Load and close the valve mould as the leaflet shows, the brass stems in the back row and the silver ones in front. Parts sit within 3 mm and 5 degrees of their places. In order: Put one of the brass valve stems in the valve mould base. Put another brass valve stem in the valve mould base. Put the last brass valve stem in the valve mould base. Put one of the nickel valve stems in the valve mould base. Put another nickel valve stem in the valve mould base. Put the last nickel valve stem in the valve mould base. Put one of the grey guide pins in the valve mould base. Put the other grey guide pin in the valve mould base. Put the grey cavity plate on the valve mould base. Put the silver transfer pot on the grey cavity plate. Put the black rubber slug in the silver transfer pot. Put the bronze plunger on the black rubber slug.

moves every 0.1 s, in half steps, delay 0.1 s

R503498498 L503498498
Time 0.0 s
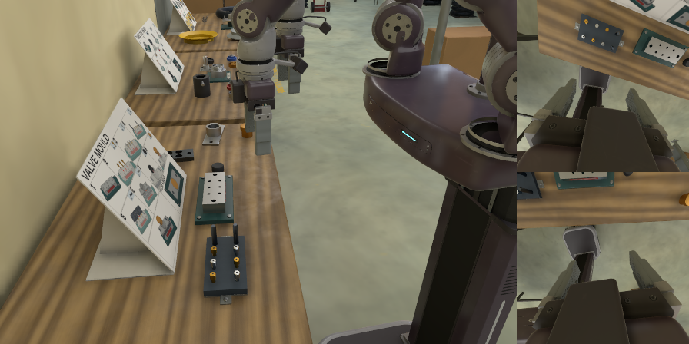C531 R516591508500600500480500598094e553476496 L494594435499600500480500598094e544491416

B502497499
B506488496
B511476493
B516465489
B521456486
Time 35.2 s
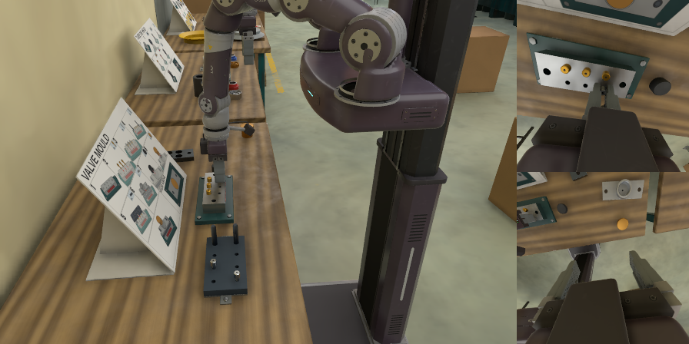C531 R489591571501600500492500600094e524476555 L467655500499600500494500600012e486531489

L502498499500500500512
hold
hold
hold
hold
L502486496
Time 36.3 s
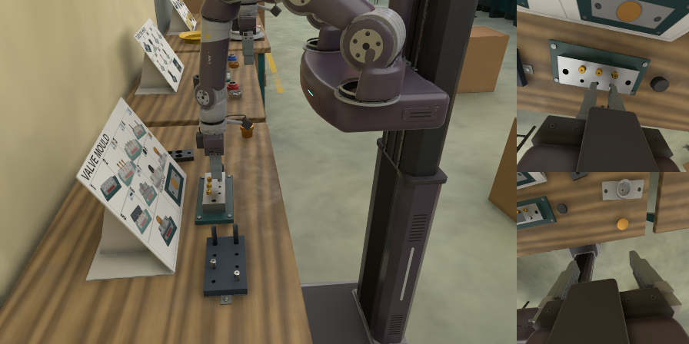C531 R489591571500600500492500600094e524476555 L465647492499600500494500600024e485524485

L477496389
L479500386
L484500385
L486500385
L491502385
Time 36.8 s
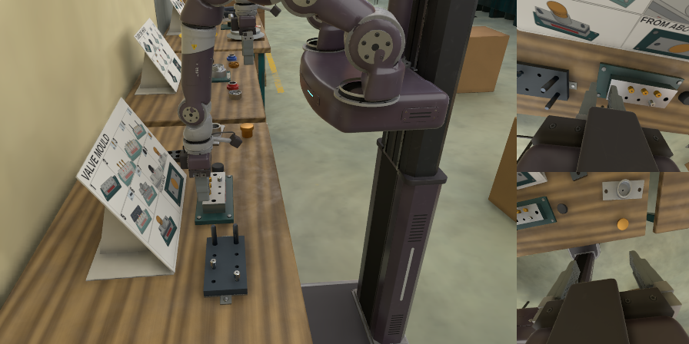C531 R489591571500600500492500600094e524476555 L460647463499600501494499600024e480522463

L497504383
L507506383
L515508385
L529512390
L542516398
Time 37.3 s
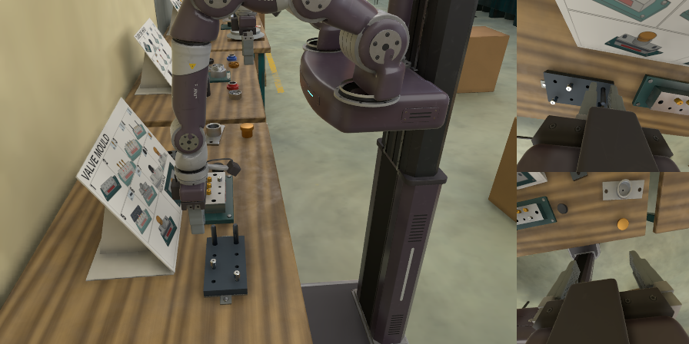C531 R489591571500600500492500600094e524476555 L461648433499600500494500600024e479524439

L546520422
L539524451
L525520476
hold
hold
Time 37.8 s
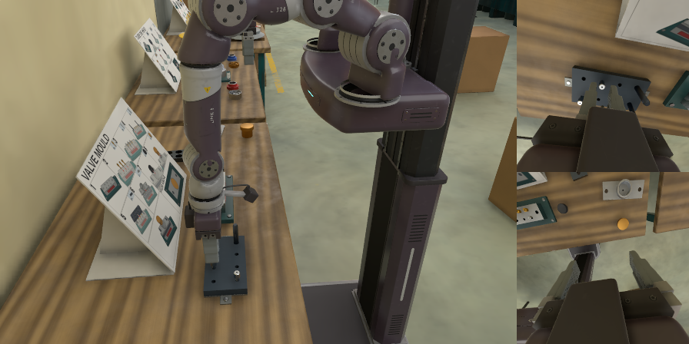C531 R489591571500600500492500600094e524476555 L469654418499600500494500600024e483528424

hold
L504510499
L504522499500502500500
L503524498
L500520500
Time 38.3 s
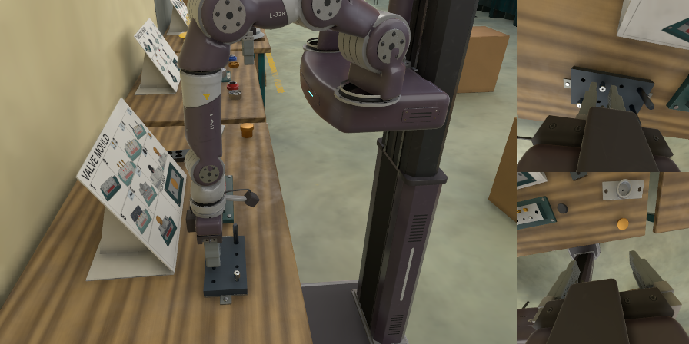C531 R489591571500600500492500600094e524476555 L470657418499600500494500600024e482530424

hold
L503502501
hold
hold
hold
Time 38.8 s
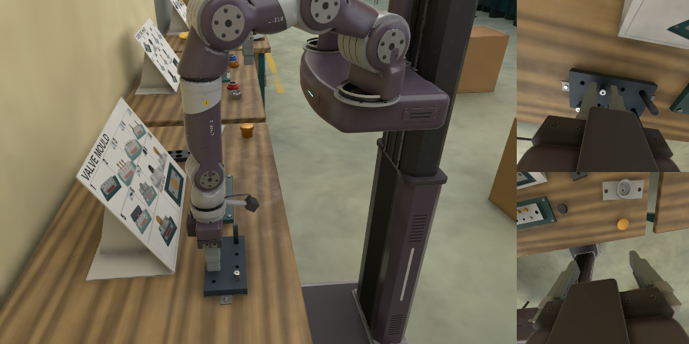C531 R489591571500600500492500600094e524476555 L470659418499600500494500600024e482533423

L500498500501500502476
hold
hold
hold
L503486501
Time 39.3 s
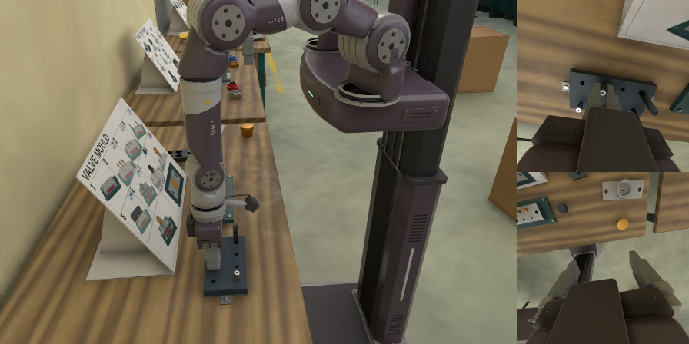C531 R489591571501600500492500600094e524476555 L470659418499600500494500600012e482533423

L503462501
L506436508
L512416521
L518420544
L522440570
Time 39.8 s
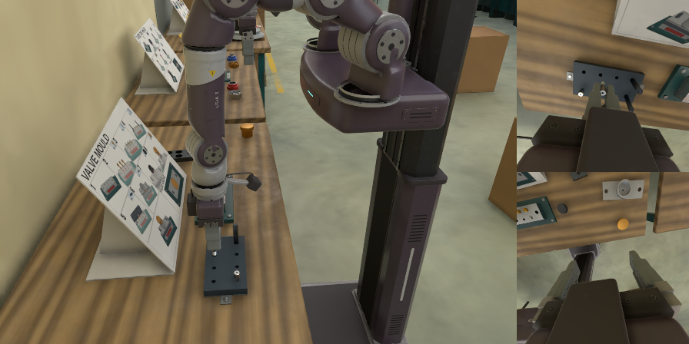C531 R489591571501600500492500600094e524476555 L471645421498600500494500600012e485521425

L520464593501500497500
L512484606
L503496613
L496498614
L491496613
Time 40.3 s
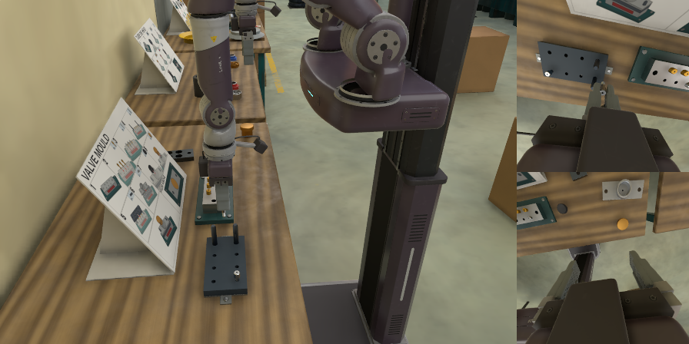C531 R489591571501600500492500600094e524476555 L474639447499600500494500600012e484513445

Re502500499 L486494614e493498599
Re502502499 L482498615e494502597
Re502502499 L478502615e504510594
L474510610e515520585
L475522605e515532577
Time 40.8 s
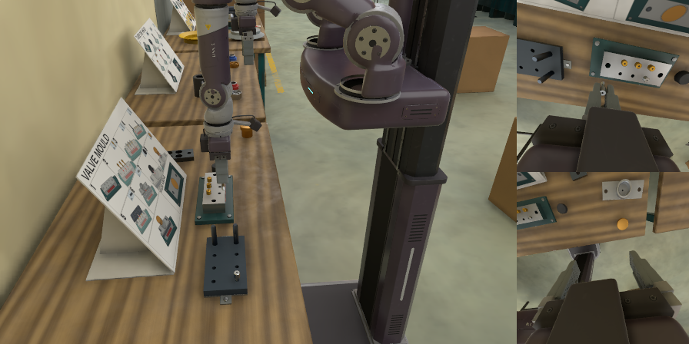C531 R489591571501600500492500600094e524476555 L471640476500600500494500600012e482513471

Re493494505 L485532583e510524542
Re491490504 L494538551e498542540
L497532524
L500516507
hold
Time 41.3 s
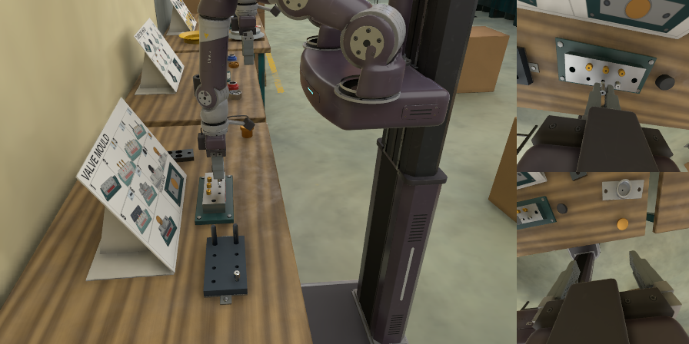C531 R489591571501600500492500600094e524476555 L467648492499600500494500600012e484522484

hold
hold
hold
hold
L502502496
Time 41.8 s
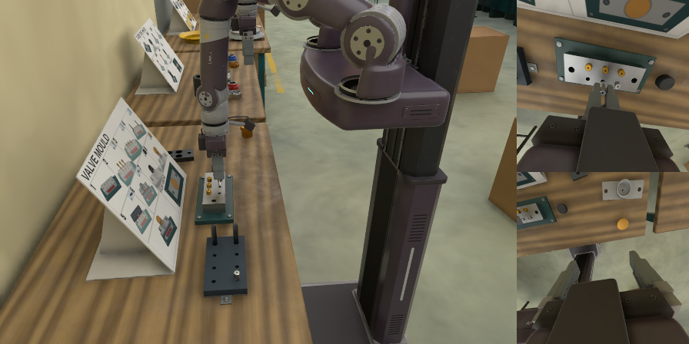C531 R489591571501600500492500600094e524476555 L467648492499600500494499600012e483523484

L503506498
L503508498
L502510499
L502510499
L502510499
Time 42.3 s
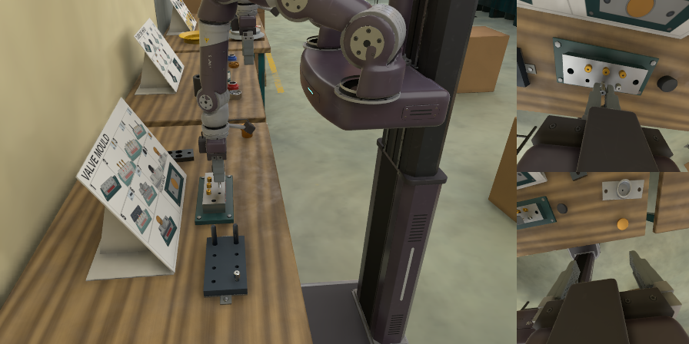C531 R489591571500600500492500600094e524476555 L468650491499600500494500600012e483525484

L502510499
L502510499
L502510499
L502510499
L502510499
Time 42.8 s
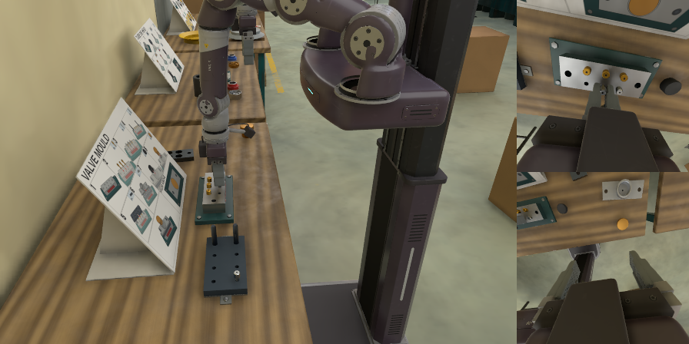C531 R489591571501600500492500600094e524476555 L467653491499600500494500600012e482528485

L502510499
L502506499
L502502499
hold
hold
L502498499500500500512
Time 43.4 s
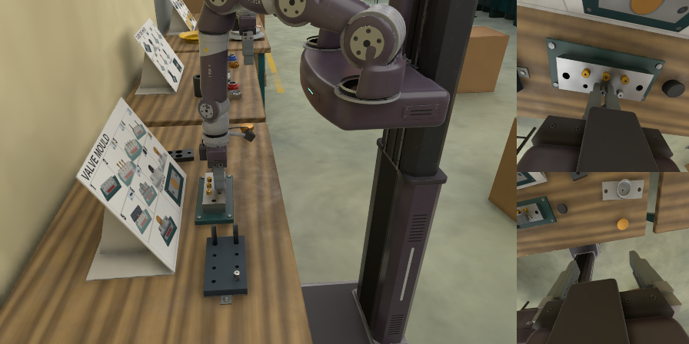C531 R489591571501600500492500600094e524476555 L467655491499600500494500600012e482530485

hold
hold
hold
hold
L503484498
L504464495
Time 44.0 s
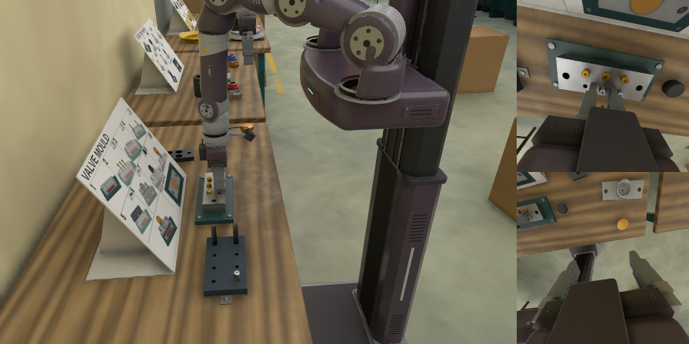C531 R489591571501600500492500600094e524476555 L468655492499600500494500600024e482530485

L506456474
L512458443
L516468414
L520480396
L522490388
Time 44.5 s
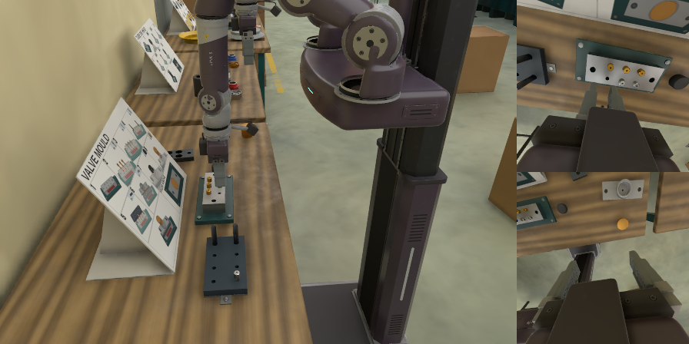C531 R489591571501600500492500600094e524476555 L470646478499600500494500600024e482520477

L521494386
L521496386
L521498386
L521502386
L520504389
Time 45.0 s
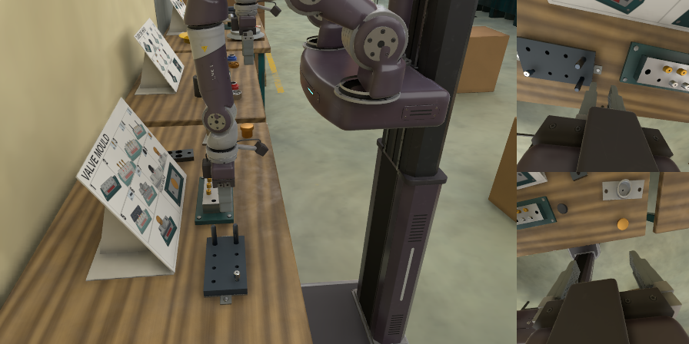C531 R489591571500600500492500600094e524476555 L475645449499600501494499600024e479518451

L522508388
L522510388
L520516389
L519522394
L514530415
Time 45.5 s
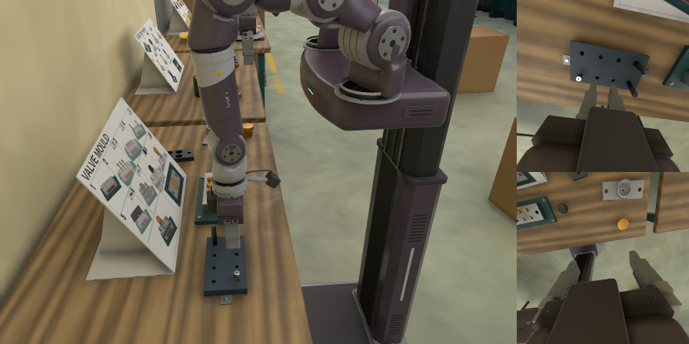C531 R489591571500600500492500600094e524476555 L481648419499600501494499600024e484520423

L508534445
L503526473
hold
L500500500
hold
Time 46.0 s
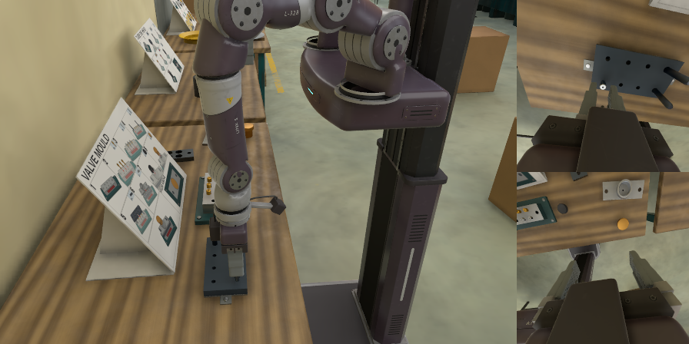C531 R489591571501600500492500600094e524476555 L483654409500600500494500600024e487527412

hold
hold
L502510499
L503522501498498501500
L503524501
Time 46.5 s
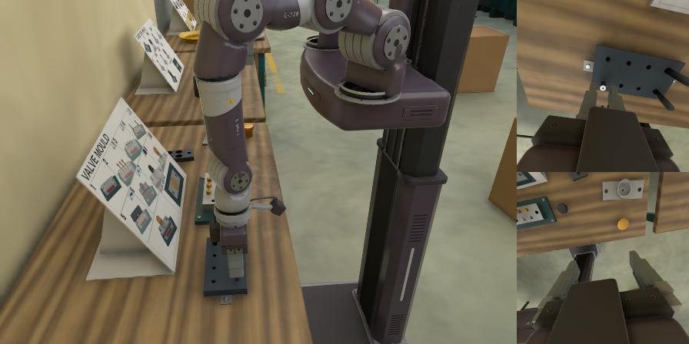C531 R489591571501600500492500600094e524476555 L483655409499600500494500600024e487528412

L503520501
hold
L503502501
hold
L501498502500500500476
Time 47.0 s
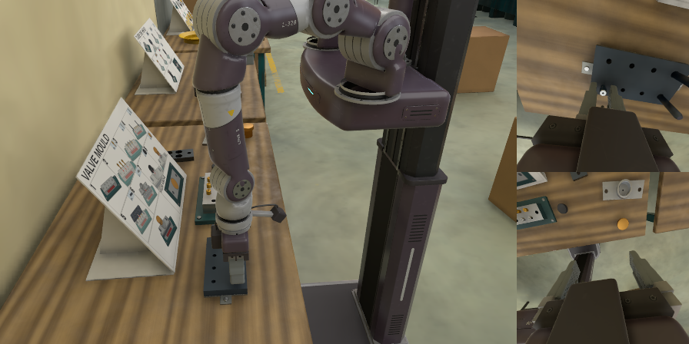C531 R489591571500600500492500600094e524476555 L483659409499600499493501600024e486532411

hold
hold
hold
L503494501
L503476501
L503458501
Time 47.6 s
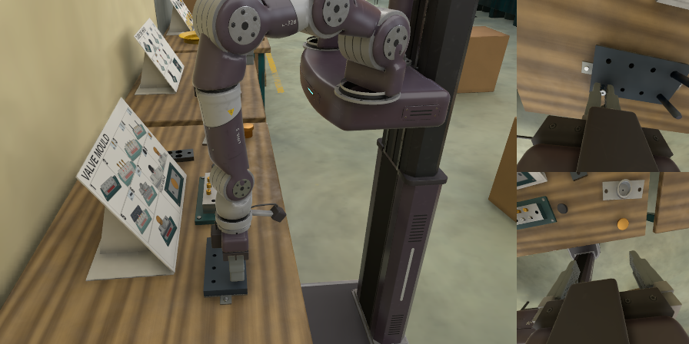C531 R489591571501600500492500600094e524476555 L483658409499600499493501600012e486532411

L503452505
L506456515
L512466543
L517476571
L518484592
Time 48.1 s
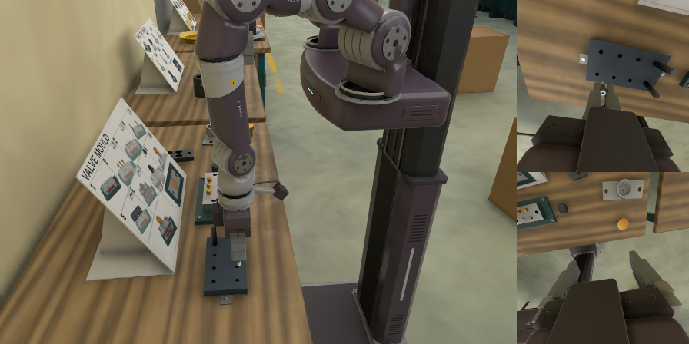C531 R489591570501600500492500600094e524476555 L484648415499600499493501600012e488521416

L516490603
L509494608
L503496610
L494498607
L486500607
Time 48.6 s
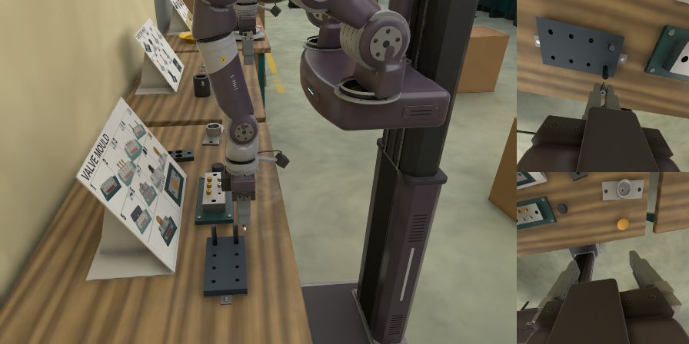C531 R489591571501600500492500600094e524476555 L486646442499600498493502600012e481519440

L475500605
L467500603
L457498600
L452498596503502501500
L450500586
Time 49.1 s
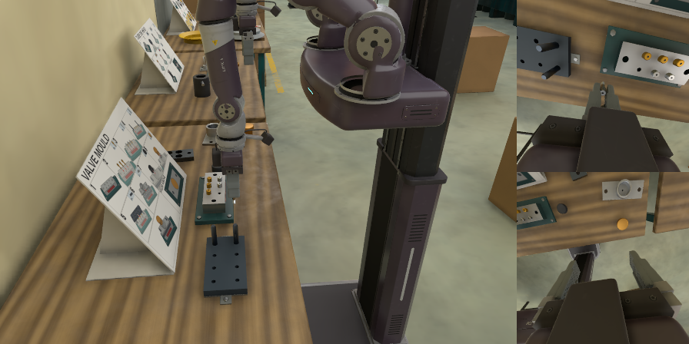C531 R489591571501600500492500600094e524476555 L477646470499600499493501600012e482519467

L451502573
L461504549
L477508526
L494508509
hold
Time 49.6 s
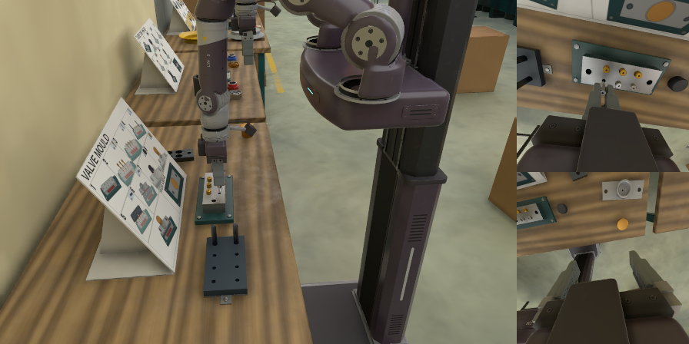C531 R489591571501600500492500600094e524476555 L468648483500600500494500600012e482522478

hold
L502498499
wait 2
L501500497
L501504497
L501508497
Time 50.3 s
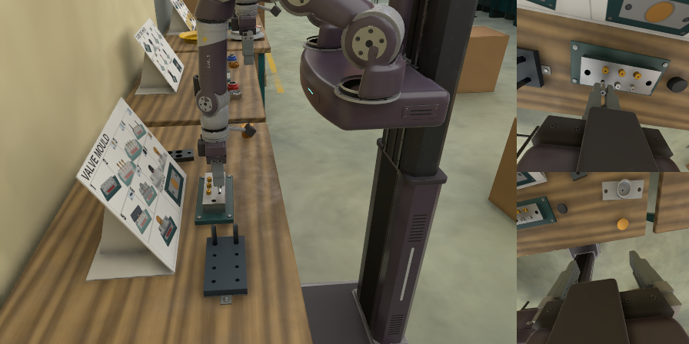C531 R489591571501600500492500600094e524476555 L468648483499600500494500600012e482522478

L502510499
L502510499
L502510499
L502510499
L502510499
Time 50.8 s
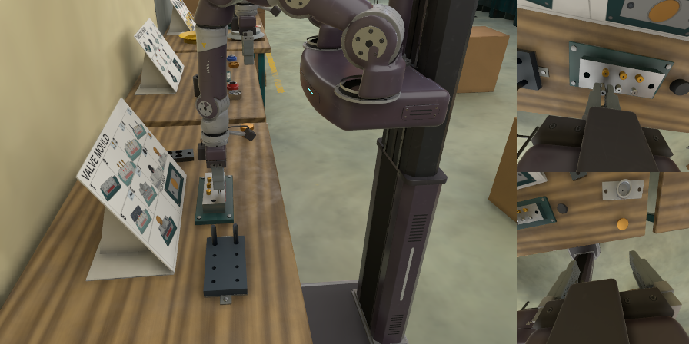C531 R489591571501600500492500600094e524476555 L468651483499600500494500600012e481525479

L502510499
L502510499
L502510499
L502510499
L502508499
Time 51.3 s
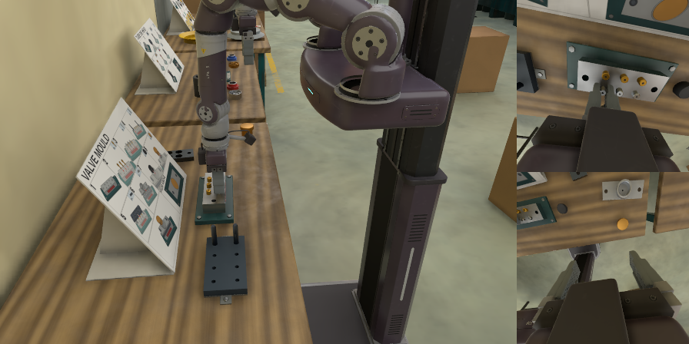C531 R489591571501600500492500600094e524476555 L468654483499600500494500600012e481528479

hold
hold
hold
L502498499500500500512
hold
hold
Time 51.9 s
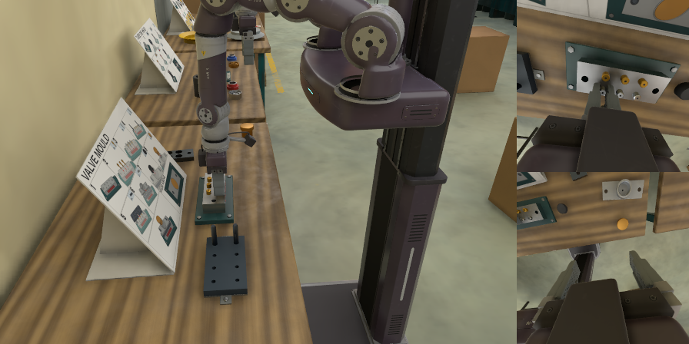C531 R489591571501600500492500600094e524476555 L468655483499600500494500600023e481529479

hold
L503490498
L503474498
L507462485
L513460459
L519468433
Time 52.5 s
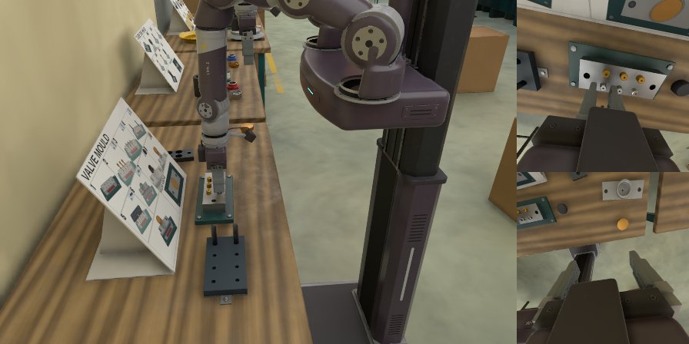C531 R489591571501600500492500600094e524476555 L468651483499600500494500600024e481525478

L526480411
L532488398e494486417
L531494394e495492411
L529496395e495498409
Re498496501 L532498398e497500405
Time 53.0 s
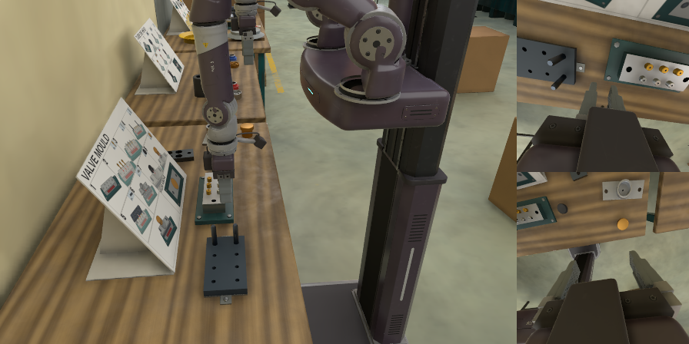C531 R489591571501600500492500600094e524476555 L475646460499600501494499600024e480519459

L529500409
L523500431
L515500455
L508500480
hold
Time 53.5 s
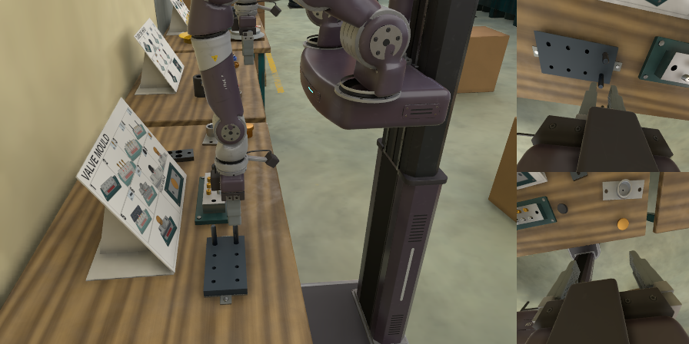C531 R489591571500600500492500600094e524476555 L481646439499600500494500600024e481519440

hold
hold
L501518502501500502503
L499536503
L501542502500498500500
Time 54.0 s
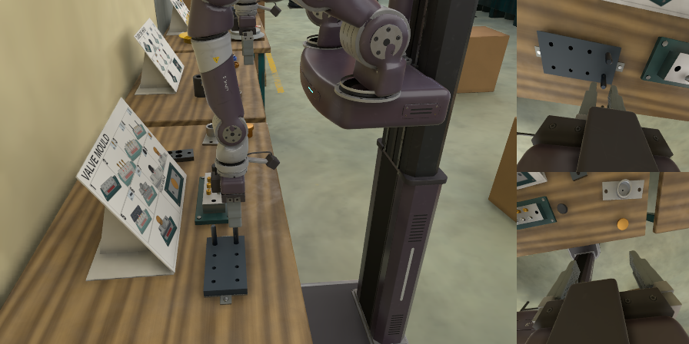C531 R489591571500600500492500600094e524476555 L481647439499600500494500600025e481520439

L503536501
L503522501
hold
hold
L502498499500500500473
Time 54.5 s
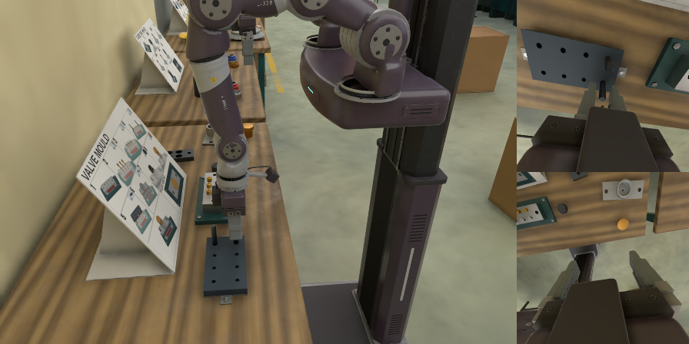C531 R489591571501600500492500600094e524476555 L481655439499600500493500600027e478528439

hold
hold
hold
L503494501
L503474501
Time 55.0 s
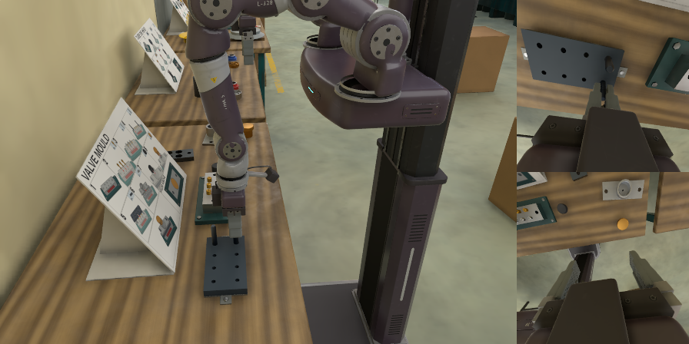C531 R489591571501600500492500600094e524476555 L481655439499600500493500600011e478528439

L501450502
L498424508
L496412519
L493430539
L488458560
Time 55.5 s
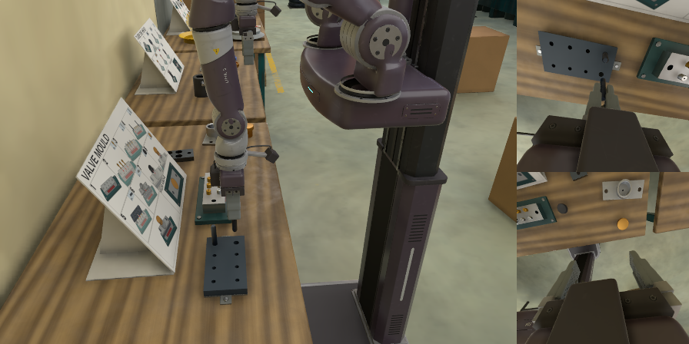C531 R489591571501600500492500600094e524476555 L480641441499600500493500600011e483514442

L481482581
L475494598
Re500502500 L471502605e513508589
L470502608e519510584
Re504504499 L470500611e522512582
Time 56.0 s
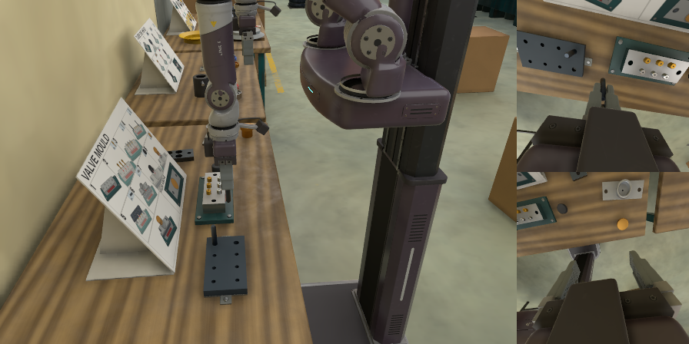C531 R489591571501600500492500600094e524476555 L475636463499600500493500600011e485510461

L473500611
L474506610
L473510609
L474516606
L478522598
